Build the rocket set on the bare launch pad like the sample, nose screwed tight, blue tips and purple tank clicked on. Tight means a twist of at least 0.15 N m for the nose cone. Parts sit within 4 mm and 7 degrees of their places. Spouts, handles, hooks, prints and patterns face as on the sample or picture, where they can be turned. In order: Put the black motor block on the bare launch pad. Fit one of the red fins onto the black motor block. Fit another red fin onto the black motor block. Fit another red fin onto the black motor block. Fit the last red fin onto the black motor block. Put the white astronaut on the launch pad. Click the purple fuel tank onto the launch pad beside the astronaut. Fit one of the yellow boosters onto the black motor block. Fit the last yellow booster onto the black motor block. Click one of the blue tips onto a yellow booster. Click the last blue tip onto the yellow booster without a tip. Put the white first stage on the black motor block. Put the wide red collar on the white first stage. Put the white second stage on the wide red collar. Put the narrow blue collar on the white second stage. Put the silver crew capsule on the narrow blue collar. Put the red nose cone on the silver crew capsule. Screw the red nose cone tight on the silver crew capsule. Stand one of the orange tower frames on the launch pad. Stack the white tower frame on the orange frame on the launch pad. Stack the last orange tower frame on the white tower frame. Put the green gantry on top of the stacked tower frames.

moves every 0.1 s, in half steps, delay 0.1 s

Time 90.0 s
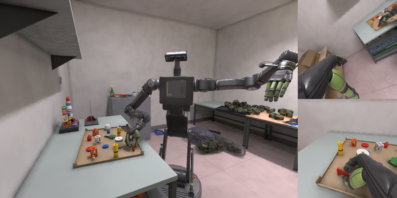C509 R474607455509581443404492474017t515531624i523563625m506563625r490540566l478539560e456575556 L652525414499600500583500556096t515512623i521394624m504394625r487393622l472396602e681509491

hold
hold
Rt500503500i500496500m500496500
hold
Ri500496500m500496500
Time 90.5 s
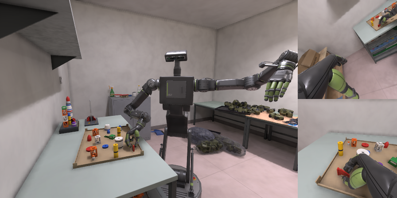C509 R474607455509581442404492474016t515531624i523562625m506562625r490540566l478539560e455574556 L652525414499600500583500556096t515512623i521394624m504394625r487393622l472396602e681509491

Rt500503500i500495500m500496500
Rm500496500
Rt500503500i500495500m500496500
Rt500503500i500495500m500495500
Rt500503501i500495500m500495500
